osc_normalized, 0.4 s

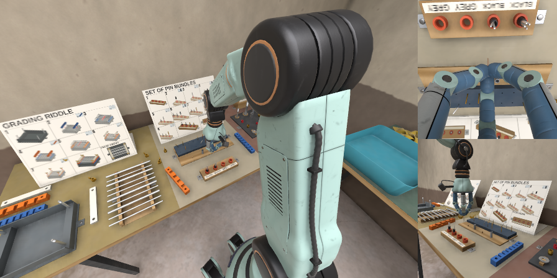R 387 -142 116, 1 0 -100, 67 74 1, 0, tips 0 -6 146, 7 4 146, -7 4 146. Base. Camera 38 160 638, 56 -44 -71, -62 -79 0

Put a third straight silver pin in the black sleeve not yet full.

[-0.174, 0.097, -0.003, -0.003, 0.002, 0.048, 1.00, 0.000, 0.000, 0.000, 0.000, 0.000, 0.000, 0.000, 0.000, 0.000, 0.000, 0.000, 0.000]
